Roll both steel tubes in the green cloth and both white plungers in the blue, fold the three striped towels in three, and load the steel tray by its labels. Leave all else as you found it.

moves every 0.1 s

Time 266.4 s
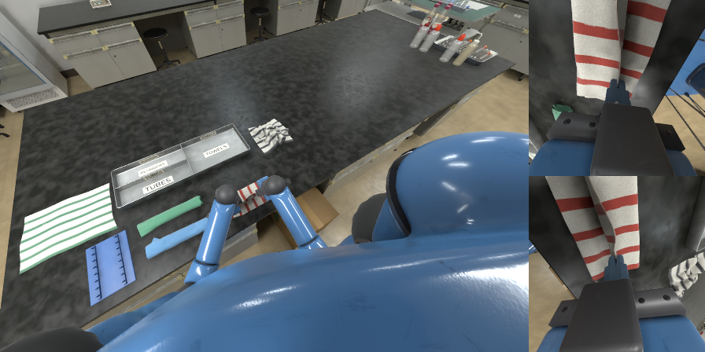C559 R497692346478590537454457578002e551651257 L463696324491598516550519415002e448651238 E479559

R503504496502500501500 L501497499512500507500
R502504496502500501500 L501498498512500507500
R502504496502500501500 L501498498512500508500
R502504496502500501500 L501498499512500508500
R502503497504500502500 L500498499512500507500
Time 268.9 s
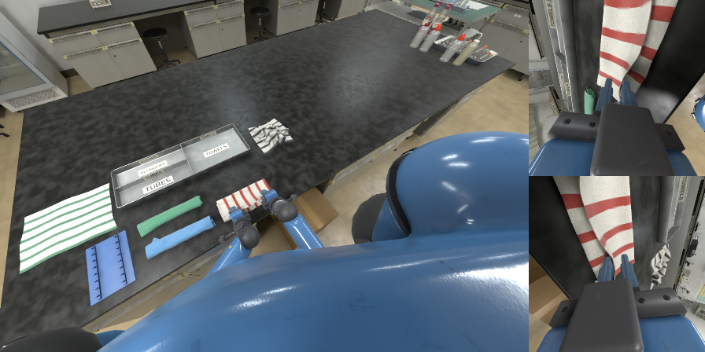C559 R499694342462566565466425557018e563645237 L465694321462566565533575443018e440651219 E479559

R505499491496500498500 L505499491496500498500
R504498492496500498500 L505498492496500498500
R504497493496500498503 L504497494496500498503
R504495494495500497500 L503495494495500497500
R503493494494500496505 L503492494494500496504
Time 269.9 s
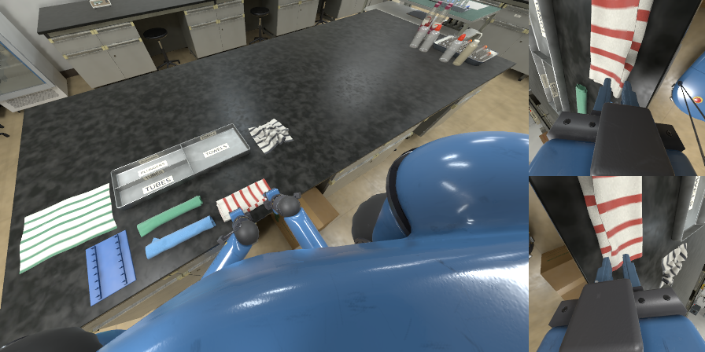C559 R503688336469581551459441569023e562646237 L469688315470580551541560431022e441651220 E479559

L500499500499500499503
L500500500
L500500499500500500500
hold
hold
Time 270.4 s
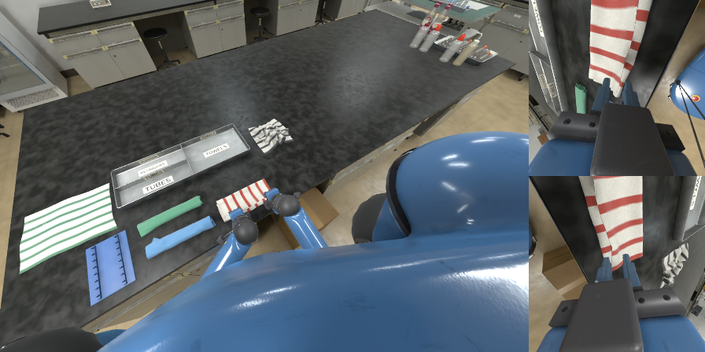C559 R503688335470581550459441570023e562646238 L469688314471581551541558430025e441651220 E479559

hold
R495496506498503500503 L495496503499501501500
R490493513497507501500 L490492506498503502500
R487492517496509501500 L487490508497504502500
R486491518495510502504 L485489509497504502500
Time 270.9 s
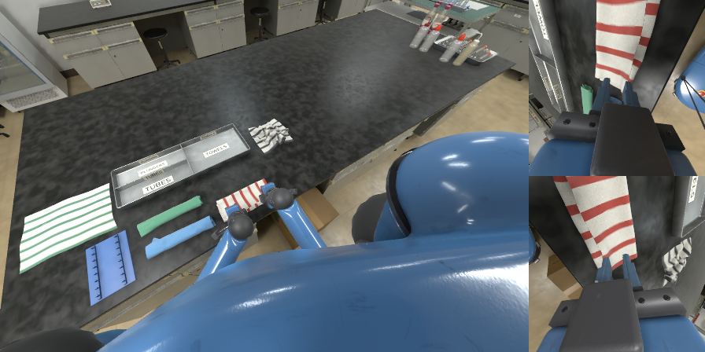C559 R499685341474583549467444576026e559648245 L464684317471582549536557426025e442651220 E479559

R485489520494511502500 L483487509497505502500
R484489522494512502500 L482485509496505503503
R482487524494513503500 L481484510496505503500
R481487525493514503500 L480484512496506503500
R479486526493514503500 L478484512495506503500
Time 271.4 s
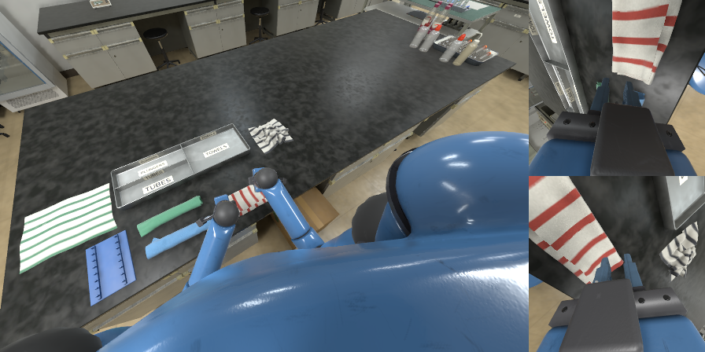C559 R489678354481587545491453588027e546651264 L454676323472584546525553419028e444651224 E479559

R478486527493514503504 L478482513495506504500
R478485528493515503500 L477482512495507504500
R478484528492516503505 L477482512495507504503
R478484528492516503500 L476481513495506504500
R477484529492516503500 L476481513495507504500
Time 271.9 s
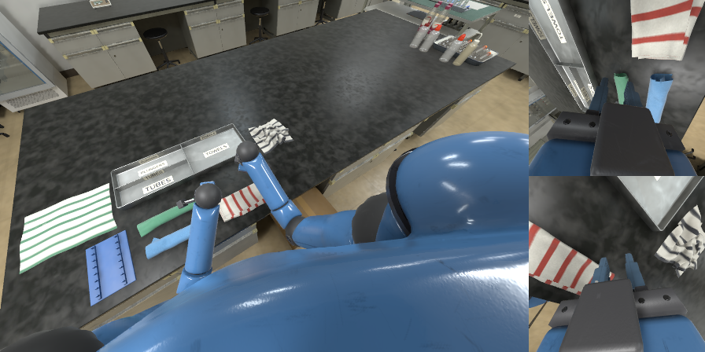C559 R477670369488592536520467592032e530647286 L441666330471587541511545412031e447651234 E479559

R477484529493516503500 L476481513495507504500
R477485528493516503500 L476481513495506504503
R477485527493515503503 L477482513495506503500
R478484527493515503500 L478482512495507503500
R479485526493515503500 L478482512495507504500
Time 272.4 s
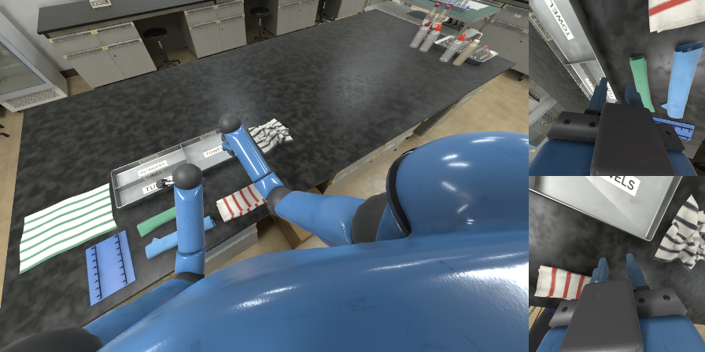C559 R464662385492596526548481586035e515635307 L428656337471589536496537407034e446649248 E479559

R480486525493514503500 L479483511495506504500
R481486523494513503500 L480484510496505503500
R481487522494512503500 L481485510496505503503
R482488521495511503503 L482486510496505503500
R484488519495511503500 L484486509496505502500
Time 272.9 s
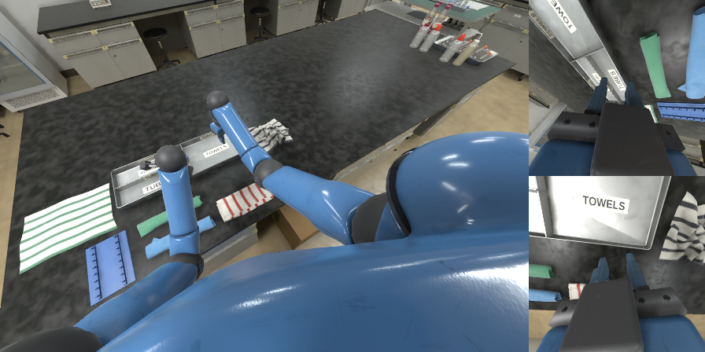C559 R454655397492598516568493573035e505617323 L418648343470590532485529405034e442645260 E479559

R486490516495510502500 L486488507497504502500
R487491515496508502500 L488490506498503502500
R489493512497507502500 L489492505498503502500
R492494509498506501500 L492493504498503502500
R496496505 L496496502
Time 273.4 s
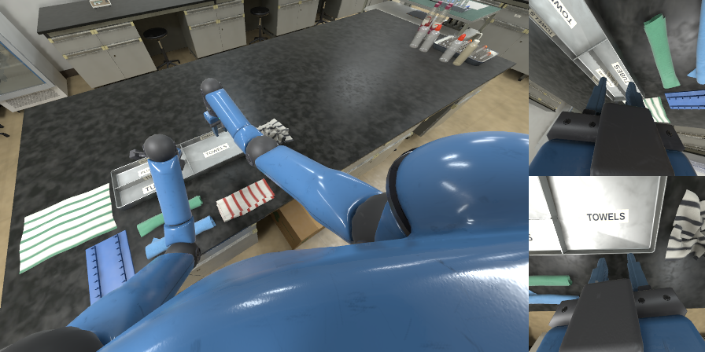C559 R448652404491599511578500563038e499600332 L412643346469590530478524405037e439641267 E479559

L499498501
hold
hold
hold
hold
B498497499
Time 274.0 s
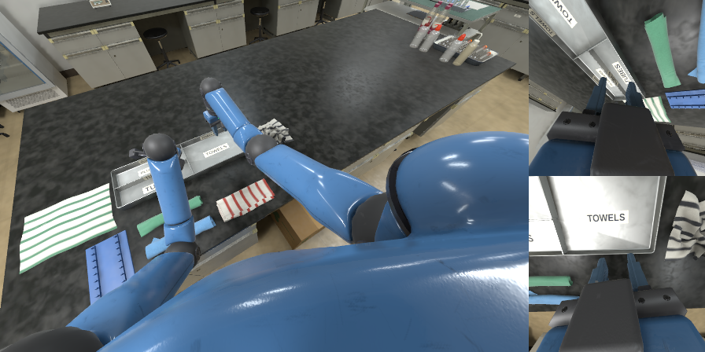C559 R448651404491599511578500563038e499599332 L412643346468590530478524405037e439641267 E479559

B491489494
L501499499 B484479489
R505498499500500501500 B479473486
B479474486
R504498499 B485482490
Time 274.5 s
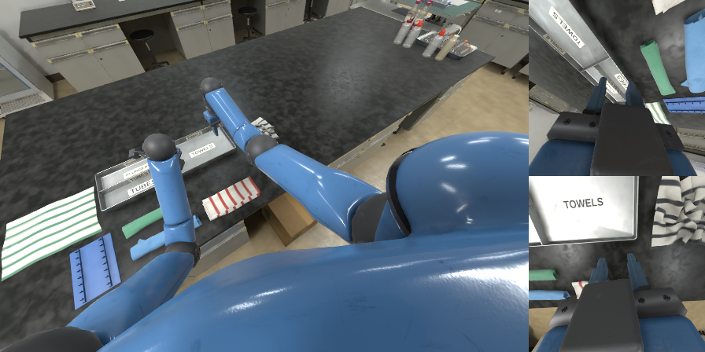C559 R447651404490599511578501563038e495599333 L411643346468590530478524405037e435641268 E479559

B494491495
B501490495
B504477490
B504462484
B502454481
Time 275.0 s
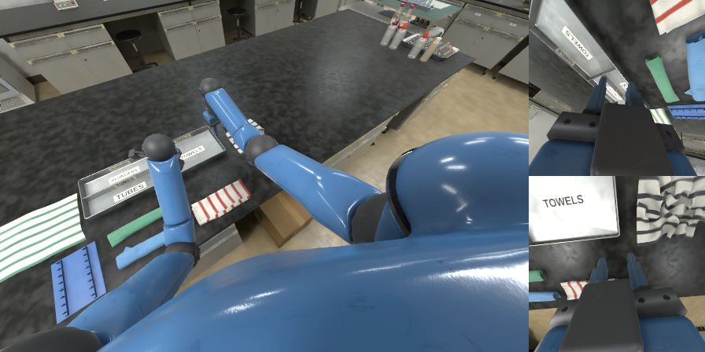C559 R450652404492599511577499563038e500600331 L413644346470590530478524405037e441641266 E479559

B501456481
B500468486
B500486494
hold
hold
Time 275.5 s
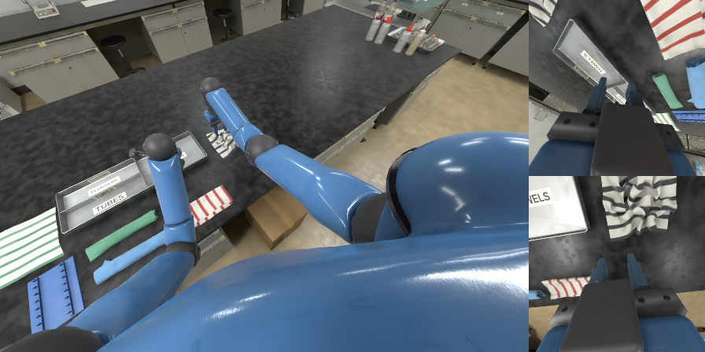C559 R448652404491599511577500563038e499600333 L412643346468590530478524405037e440641268 E479559

hold
hold
hold
hold
hold
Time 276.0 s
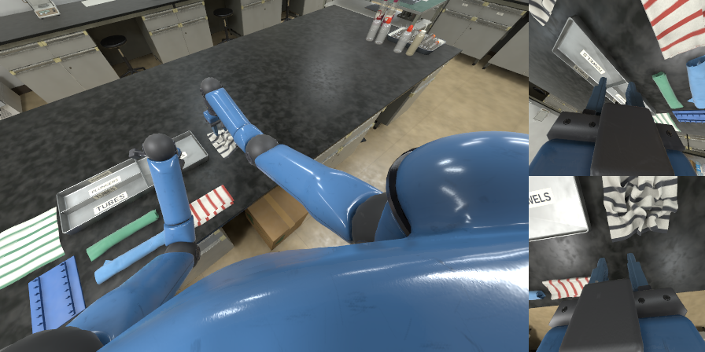C559 R448652404490599511578501563038e497600332 L411643346468590530478524405037e437641267 E479559

hold
hold
B500500500
R503503501e500503500 L502502500e500503500
R503509501e500509500 L503508501e500509500
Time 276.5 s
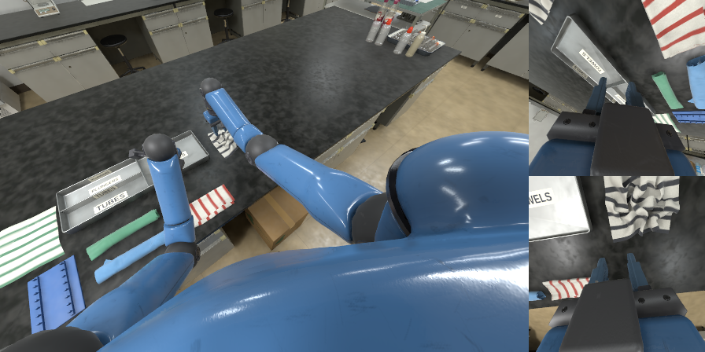C559 R448652404491599511577500563038e499599332 L412643346468590530478524405037e439641267 E479559

R501515500e500516500 L501515500e500516500
R499521500e500520500 L499521500e500520499
R498525499e500521500 L498526499e500522497
R499525500e500521500 L499525500e501522497
R500521500e500521500 L501521500e500521499
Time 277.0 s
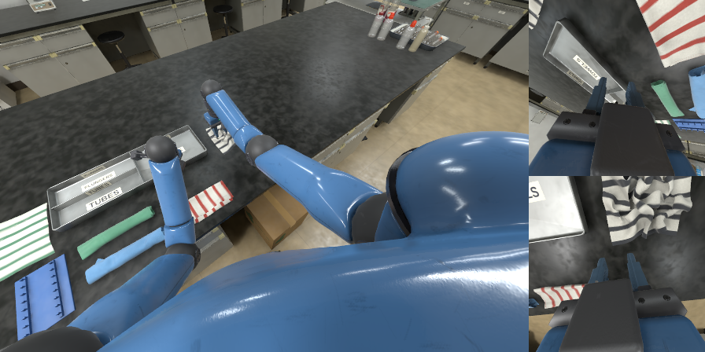C559 R448654404491599511577500563038e499599332 L412645346469590530478524405037e440641266 E479559

R501519500e500521500 L501519500e500520501
R501519500e500521500 L501519500e500520501
R500519500e500521500 L500519500e500520501
R500520500e500521500 L500520500e500521500
R500521500e500521500 L500521500e500521500
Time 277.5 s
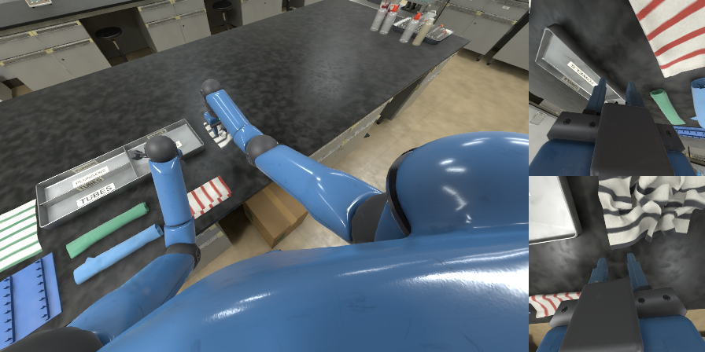C559 R448653404491599511577500563038e499599332 L412645346468590530478524405037e439641266 E479559

R500520500e500521500 L500520500e500521500
R500519500e500521500 L500519500e500521500
R500518500e500521500 L500518499e500520501
R500515499e500520500 L500515499e500519503
R500509500e500514500 L500509500e500513503
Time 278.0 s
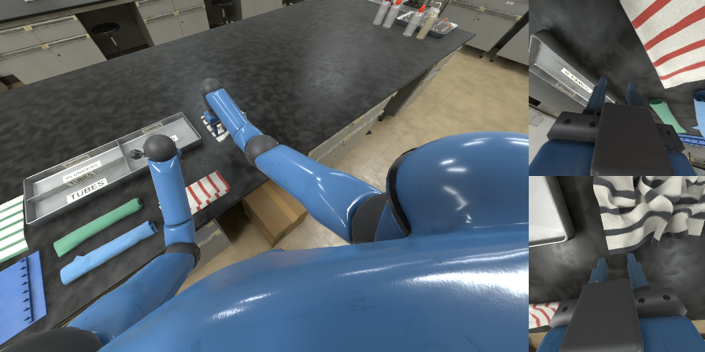C559 R448652404491599511577500563038e499599332 L412643346468590530478524405037e439641267 E479559

hold
hold
hold
hold
hold
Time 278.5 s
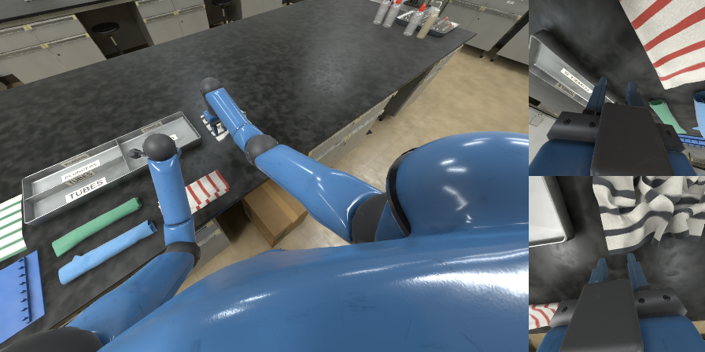C559 R448651404491599511577500563038e499600332 L412643346468590530478524405037e439641267 E479559

R498507500501500500500
R497513500502500500500
R496516500502500500500
R495516501503500499500
R496515501
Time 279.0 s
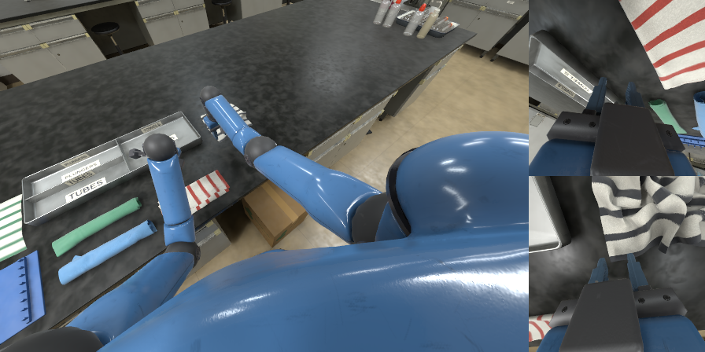C559 R446659405492599515577497563038e498600331 L412643346468590530478524405037e439641267 E479559

R497513501
R498510501501500500500
R499508501
R499507501
R499505501
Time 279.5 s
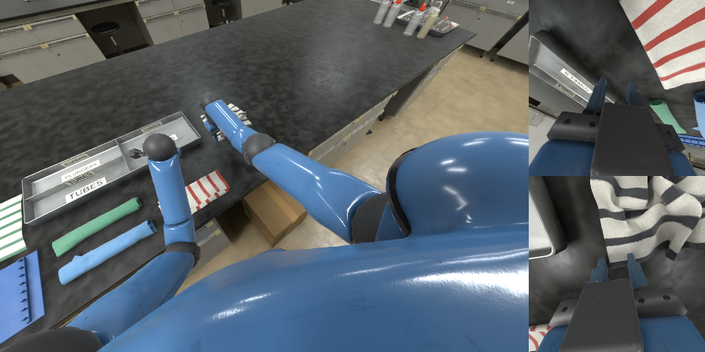C559 R445664405492598516577496563038e497598332 L412643346468590530478524405037e439641267 E479559

R499504500
R500502500
R500501500
hold
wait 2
R500500500
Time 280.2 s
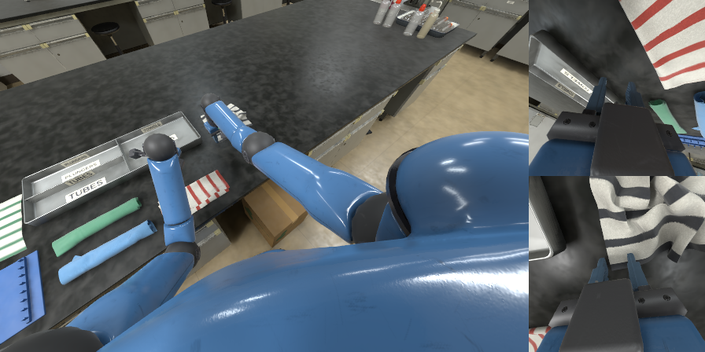C559 R445665405492598516577496563038e497597332 L412643346468590530478524405037e439641267 E479559

R500501500
R500501500
R500501500
R500502500
hold
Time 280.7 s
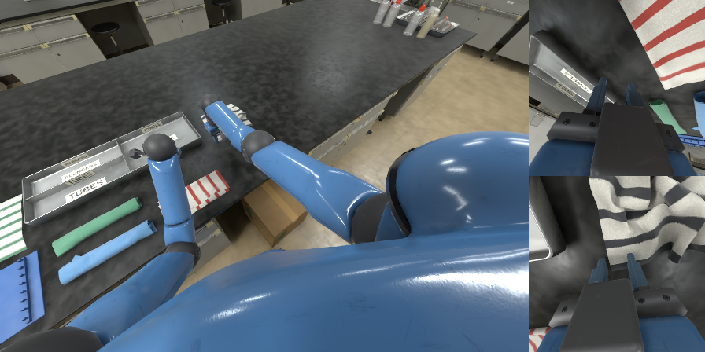C559 R445665406492598516577496563038e496596333 L412643346468590530478524405037e439641268 E479559

hold
hold
R500502500500500500495
R499502499
R498502498500500500490
R498502498
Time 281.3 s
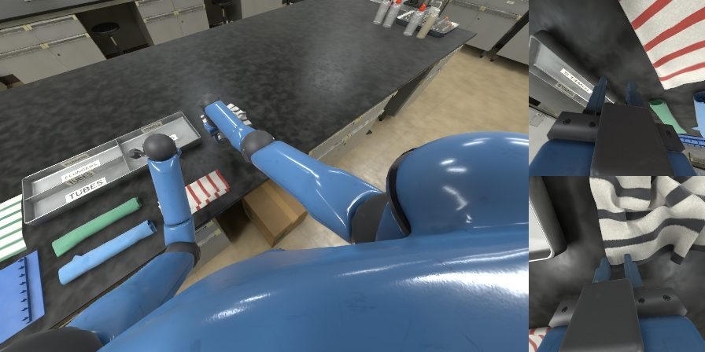C559 R445665405492598516577496563028e496596333 L412643346468590530478524405037e439641267 E479559

R498502498500500500494
R498502498 L500500500
R498503498500500500495
R498503497
R497503497500500500494
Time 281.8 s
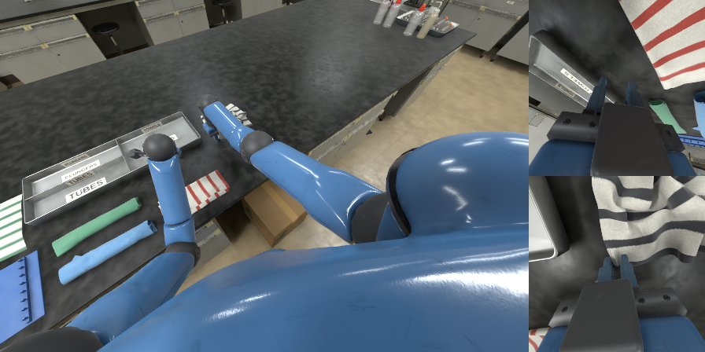C559 R444665405492598516577496563012e495596332 L412643346468590530478524405037e439641268 E479559

R497503497
R498503497499500501497
R498503497
R498503497500500500495
R498503497
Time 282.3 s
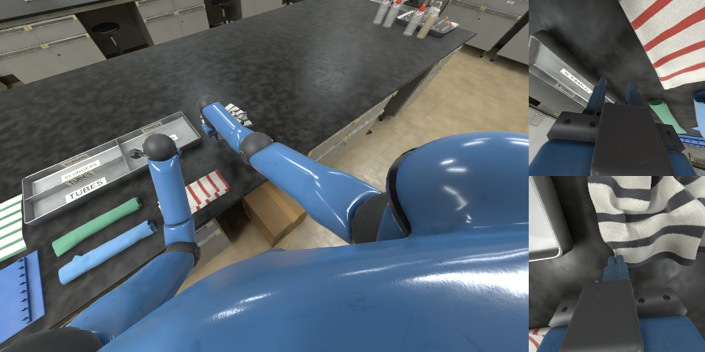C559 R442665404492598516577496563003e495596332 L412643346468590530478524405037e439641267 E479559

R498503497
hold
R500503499499500500500
R500503499
hold
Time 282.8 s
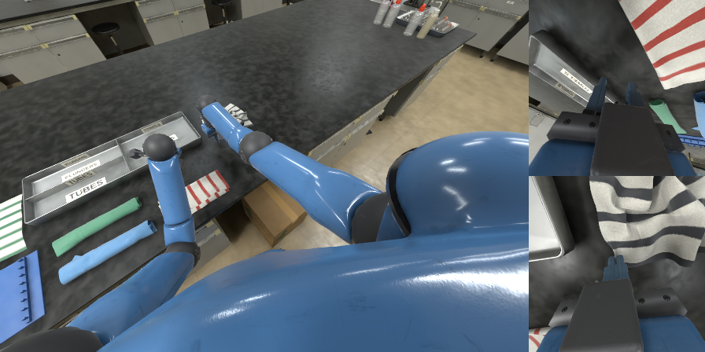C559 R442665404492598516577496563003e495596332 L412643346468590530478524405037e439641267 E479559

hold
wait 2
R503497496500500502500
R507491492500499503500
R511487488500499503500
R514486486500499503500
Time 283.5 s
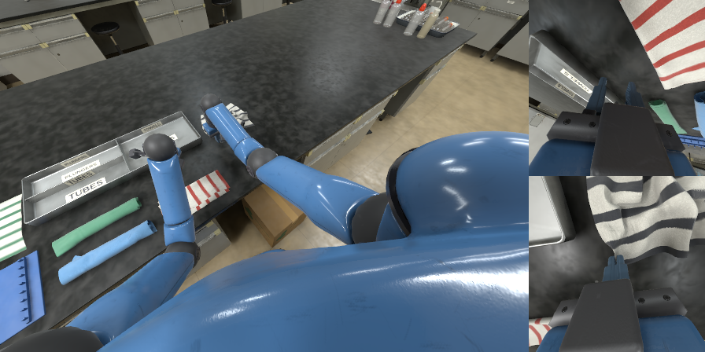C559 R445661400488598516577499564003e499608327 L412643346469590530478524405037e439641267 E479559

R516490484501498503500
R519493482502496503500
R523495479502495502500
R525496478501494502500
R526497477502494502500
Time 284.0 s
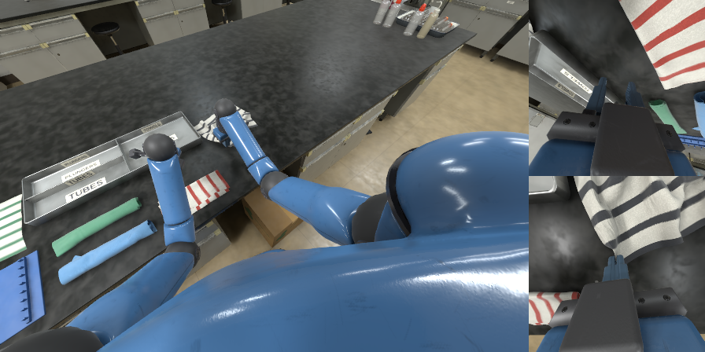C559 R457658389481597518571501570003e510625317 L412643346469590530478524405037e439641267 E479559

R526497476502494502500
R526498477502493502500
R525499478502493502500
R524499479502495502500
R523500480502495502500
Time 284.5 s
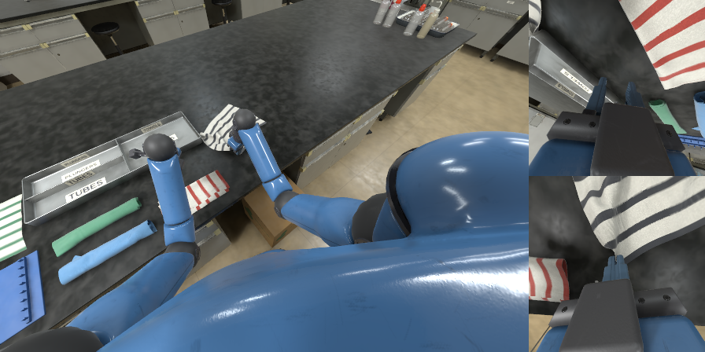C559 R471657377475595520563500578003e521638306 L412643346469590530478524405037e439641267 E479559

R523500480503495502500
R524500480503495502500
R524500480503495502500
R523500480504495502500
R521500481504495502500
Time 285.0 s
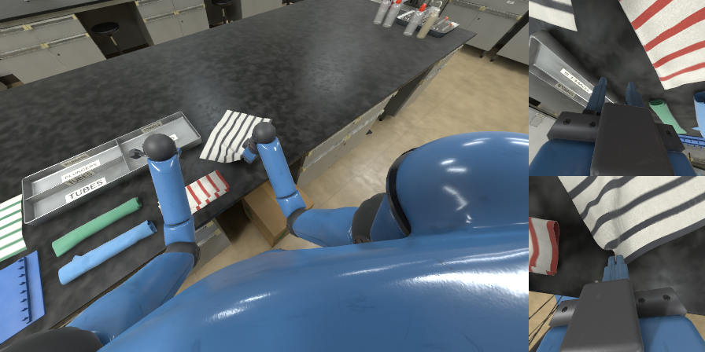C559 R483657366469592524555497583003e531646293 L412643346469590530478524405037e439641267 E479559

R520500482503496501500
R519500485503496501500
R516500487503497501500
R513500489502498501500
R510500492501498501500
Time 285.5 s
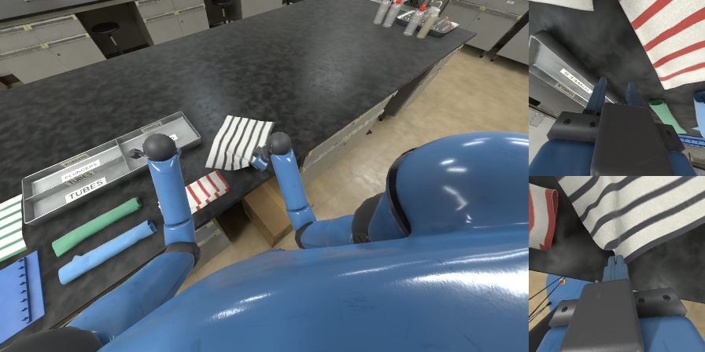C559 R492657358466590527551494586003e538649283 L412643346468590530478524405037e439641267 E479559

R505500496
hold
R500500499
hold
L501500501
R500500500 L508503508500499496500
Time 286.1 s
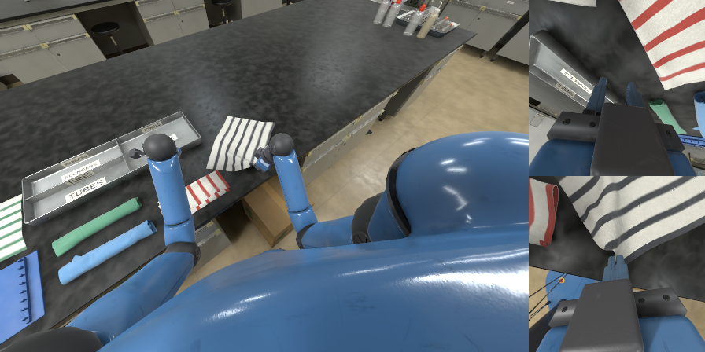C559 R493657358465590527550494586003e539650281 L412643346468590530478524405037e439641267 E479559

L517507516499498493500
L523510522498497491500
L525512524498497489500
L525513523497498489500
L524513520496499490500
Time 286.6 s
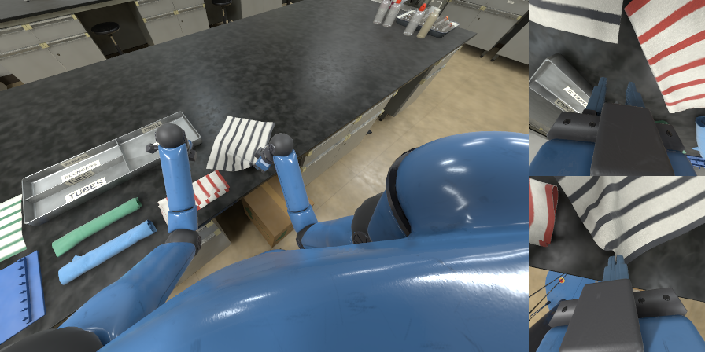C559 R493657358465590527550494586003e539650281 L424649357483595525487523404037e440636276 E479559

L523513516495500492500
L521514513494501493500
L520515509493501493500
L519515506493501493500
L516513504494501494500
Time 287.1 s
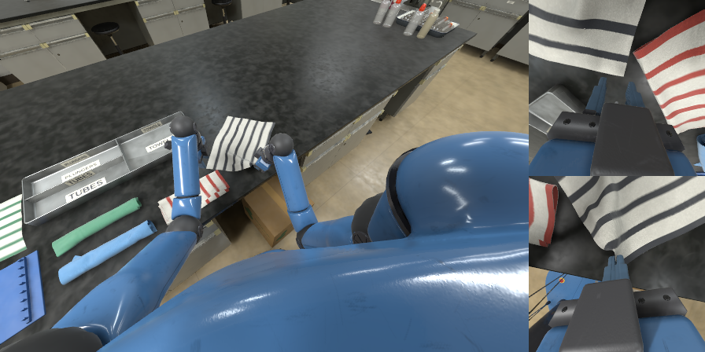C559 R493657358465590527550494586003e539650281 L435657364497599513488512401037e442631283 E479559

L512510502496501496500
L507505501498501498500
L502501500499500499500
hold
hold
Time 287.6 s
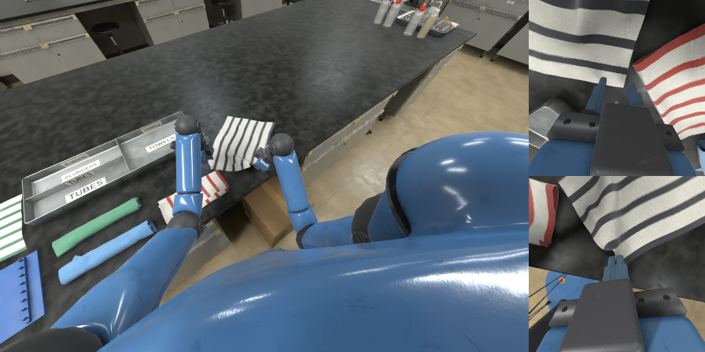C559 R493657358465590527550494586003e539650281 L439660364501600508488508401037e442630285 E479559

L500502500
L500505499499500500500
L500506499497500500500
L500507499497500500500
L501507500498500501500
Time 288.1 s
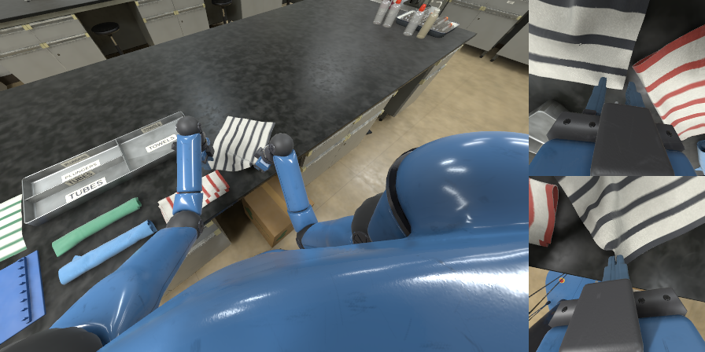C559 R493657358465590527550494586003e539650281 L439663364501600505488505401037e442629285 E479559

L501507499498500501500
L500505500498500500500
L500504500498500500500
L500502500
hold
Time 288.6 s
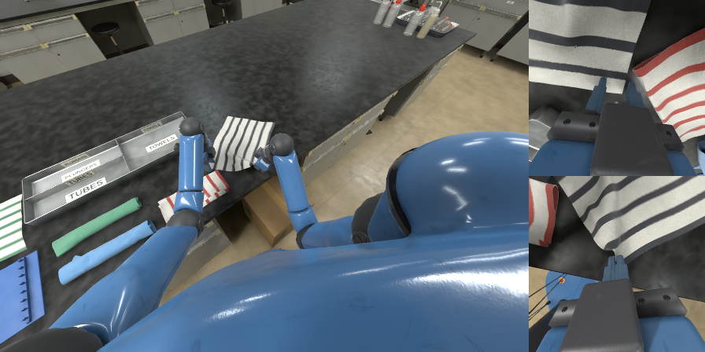C559 R493657358465590527550494586003e539650281 L439666364500600502488502401037e442629286 E479559

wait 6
L501500499
L501501499
L500501500
hold
L500501500
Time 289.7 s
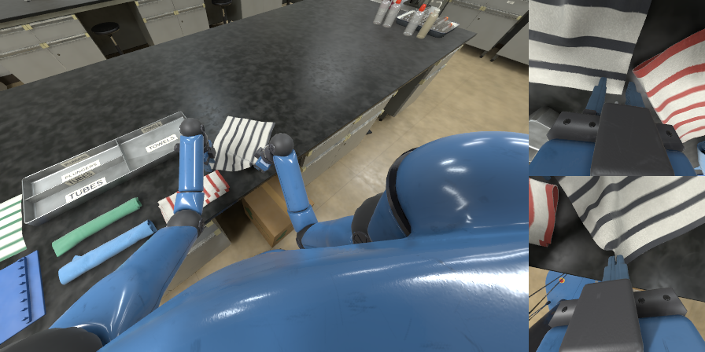C559 R493657358465590527550494586003e539650281 L439666364500600502488502401037e442629286 E479559

hold
hold
L500502499500500500496
L500502498
L500502497500500500490
L499502497
